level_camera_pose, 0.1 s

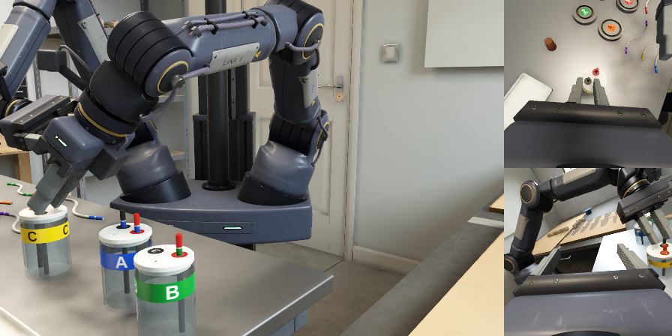R -254 75 706, 95 9 -30, -31 34 -89, 110. L -250 143 535, -63 76 16, 25 0 97, 20. Camera 1067, 0 19 98, 100 0 0
R436519426595509470469534411110 L437536384437576516525500597020

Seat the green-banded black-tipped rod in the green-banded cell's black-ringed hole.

L440530385436574518527500596020
